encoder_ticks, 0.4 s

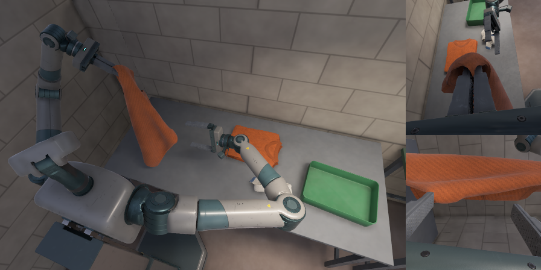R joints 59 71 -72 118 -21 41 -165, 493 -160 477, 5 99 -15, 24 14 96, 126. L joints 95 42 -40 106 117 -89 -9, 516 121 786, 15 -75 -65, -99 -11 -10, 3. Torso joints 923. Base. Camera -42 -505 1342, 52 27 -81, 33 -94 -10
2718,2851,1230,3387,1808,2513,168,126,3127,2531,1598,3257,3375,1033,1950,3,923,0,0,2048

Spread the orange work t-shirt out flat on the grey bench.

2718,2851,1230,3387,1807,2513,168,126,3127,2531,1598,3257,3375,1034,1950,0,923,0,0,2048
